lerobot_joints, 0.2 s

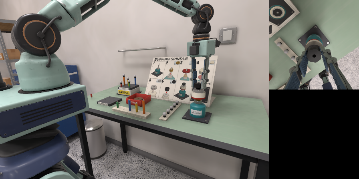R joints 6 51 -39 79 34 61 147, 544 -289 165, 0 0 -100, -30 -95 0, 35. Torso joints 378. Base. Camera -117 -495 328, 72 65 -26, 65 -75 -7
{"j1.pos": 6.0, "j2.pos": 51.3, "j3.pos": -38.8, "j4.pos": 79.0, "j5.pos": 33.8, "j6.pos": 61.3, "j7.pos": 147.3, "grip.pos": 25, "t1.pos": 378.0, "forward.pos": 0.0, "left.pos": 0.0, "turn_left.pos": 0.0}

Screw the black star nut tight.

{"j1.pos": 3.7, "j2.pos": 52.3, "j3.pos": -42.7, "j4.pos": 79.5, "j5.pos": 37.1, "j6.pos": 61.9, "j7.pos": 163.8, "grip.pos": 0, "t1.pos": 378.1, "forward.pos": -0.1, "left.pos": -0.2, "turn_left.pos": 0.0}
